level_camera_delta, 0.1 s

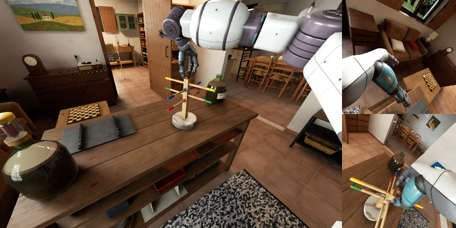R 91 185 705, 1 100 -1, 73 0 68, 41, tips 21 27 153, 34 88 154, 9 89 154. L -692 167 110, -2 51 86, 93 -32 20, 119, tips 21 14 152, 30 -130 154, 6 -130 154. Base. Camera 525, 0 55 84, 100 0 0

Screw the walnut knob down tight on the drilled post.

R502498498500448501499t500500500i500501500m500500500 L501499499500500500500i500500500m500500500 B500500500
